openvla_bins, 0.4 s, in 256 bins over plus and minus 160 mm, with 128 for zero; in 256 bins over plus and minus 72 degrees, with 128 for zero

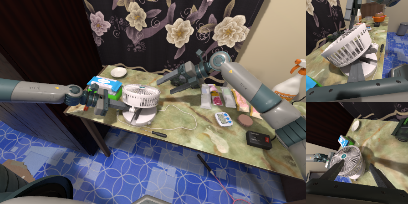R 64 -73 694, -76 32 57, 65 34 68, 100. L -117 28 719, 83 22 52, 22 73 -65, 0. Base. Head 17 48. Camera 609, 0 -66 -75

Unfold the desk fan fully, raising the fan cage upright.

124 155 112 100 119 171 199 128 135 135 128 128 128 2 128 128 128 128 128
